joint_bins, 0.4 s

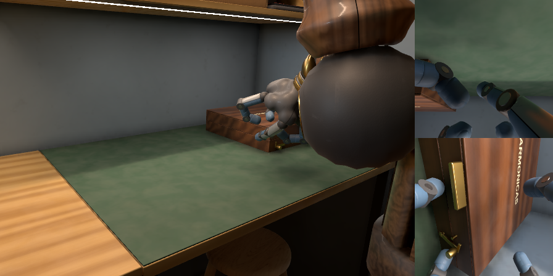R joints -11 -21 30 111 44 -47 6, 582 -357 93, 80 19 -57, 54 -64 54, 139, tips 0 -79 179, 79 0 179, 0 79 179, -77 -5 179. L joints -2 -18 -46 114 -45 -76 9, 443 -46 94, 64 11 -76, -65 60 -46, 15, tips 0 0 179, 34 0 132, 0 -34 132, -34 0 132. Torso joints 528. Base. Camera -223 471 324, 84 -46 -28, -47 -88 3

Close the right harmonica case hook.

129 127 127 131 126 127 131 181 128 128 128 128 128 128 128 128 128 127 132 128 128 128 128 128 128 128 128 20 128 128 128 128 128 128 128 128 128 128 128 128 128 128 128 128
